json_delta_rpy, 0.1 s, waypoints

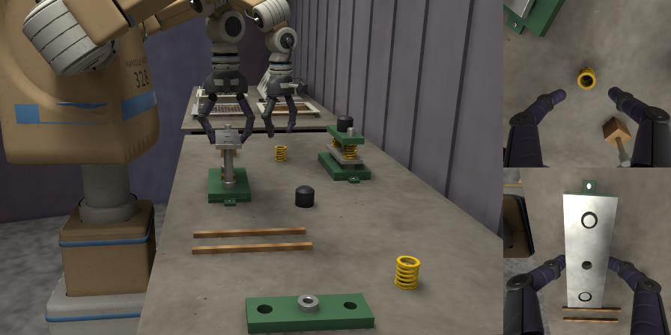R 274 2 120, 1 -3 -100, 100 -2 1, 47, tips 0 -32 145, 0 31 146. L 430 214 86, 0 0 -100, -77 -64 0, 56, tips 0 36 146, 0 -36 146. Base. Camera 215 -995 360, 11 95 -30, 99 -11 0

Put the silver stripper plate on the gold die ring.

{"right": {"position": {"x": 0.1, "y": 0.5, "z": -10.0}, "rotation": {"roll": 0.1, "pitch": -0.1, "yaw": 0.1}, "grip": 0.25, "thumb": {"thumb_x": 0.0, "thumb_y": 31.3, "thumb_z": -11.7}, "index": {"index_x": 0.0, "index_y": -43.9, "index_z": -20.0}}, "left": {"position": {"x": 0.1, "y": 0.4, "z": -0.1}, "thumb": {"thumb_x": 0.0, "thumb_y": -0.1, "thumb_z": 0.0}, "index": {"index_x": 0.0, "index_y": -0.1, "index_z": -0.1}}}
